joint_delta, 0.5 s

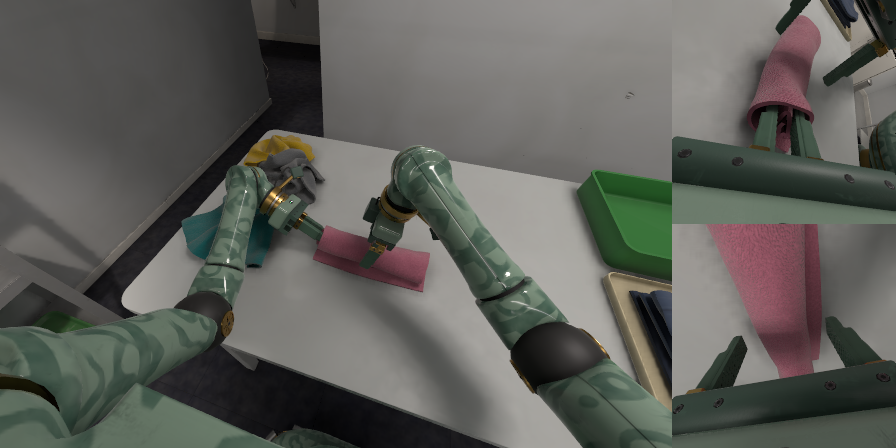R joints 60 -3 -46 79 89 -127 10, 521 54 56, -1 25 -97, -100 -1 1, 91. L joints 39 4 14 76 127 -150 -171, 520 158 38, -9 -89 -44, -85 -16 51, 15. Torso joints 235. Base. Head 18 50. Camera 185 24 514, 61 20 -77, 31 -95 0

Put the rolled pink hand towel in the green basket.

R477485493449423579425500 L500500500500500500500499 E500500
